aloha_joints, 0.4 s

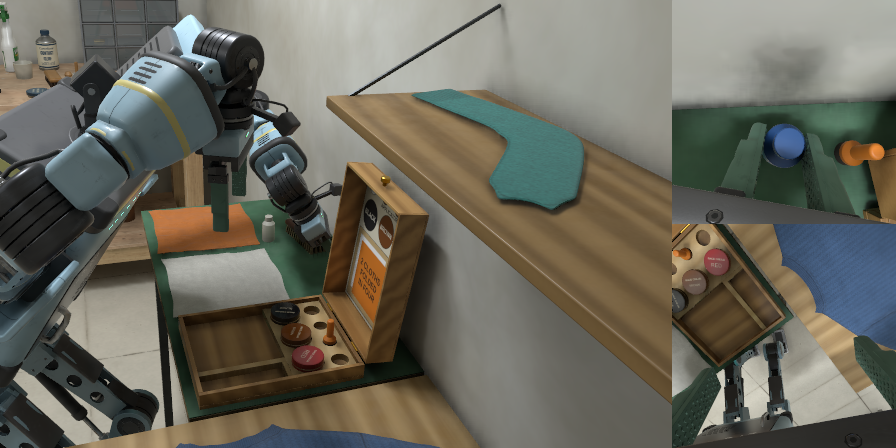R joints 170 43 -95 91 127 -115 55, 432 -249 399, 0 0 -100, 0 -100 0, 110. L joints 134 46 -110 118 -124 73 89, 573 222 71, 57 9 -81, 16 -99 0, 30. Torso joints 334. Base. Camera 621 -1094 799, -4 90 -44, 100 7 6
[2.345, 0.812, -1.911, 2.061, -2.164, 1.271, 1.548, 0.27, 2.959, 0.748, -1.665, 1.584, 2.221, -2.010, 0.958, 1.00, 0.334, 0.000, 0.000, 0.000]

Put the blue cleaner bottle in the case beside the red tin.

[2.447, 0.824, -1.867, 2.266, -2.076, 1.375, 1.610, 0.24, 2.961, 0.746, -1.664, 1.582, 2.221, -2.011, 0.957, 1.00, 0.333, 0.000, 0.000, 0.000]
